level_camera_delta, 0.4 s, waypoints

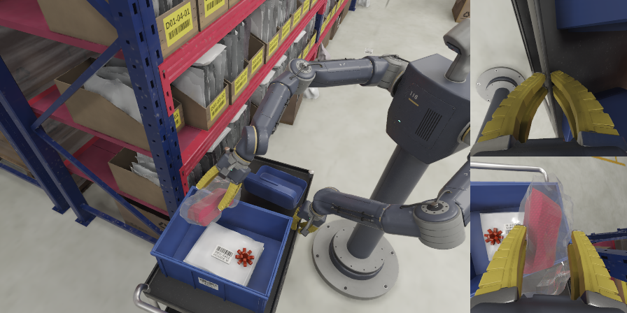R -81 820 610, -57 76 -31, -72 -28 64, 76. L 245 1103 668, -30 95 13, -86 -33 38, 5. Camera 1959, 0 72 69, 100 1 0

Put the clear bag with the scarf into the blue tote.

R499579458498500501495 L500500500500502501495
